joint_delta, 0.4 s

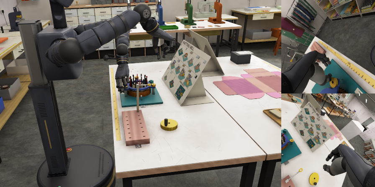R joints 130 68 -107 90 106 -73 -3, 547 -375 318, 0 0 -100, 91 42 0, 4, tips 15 33 125, 16 61 125, 6 43 74, -10 40 66, -21 39 59. L joints 103 5 -109 105 94 -31 -11, 369 -164 79, 17 -5 -98, 29 96 0, 30, tips 8 -26 123, 24 -71 125, 6 -71 126, -10 -40 66, -22 -39 60. Torso joints 634. Base. Camera 350 -1447 629, 8 91 -41, 99 -11 -3

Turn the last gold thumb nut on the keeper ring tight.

R499499500498501501499501t500499500i499500500m500500500r500501499l500500499 L502541493536491502498504t511505502i500500500m500500500r500500500l500500500 B500500500
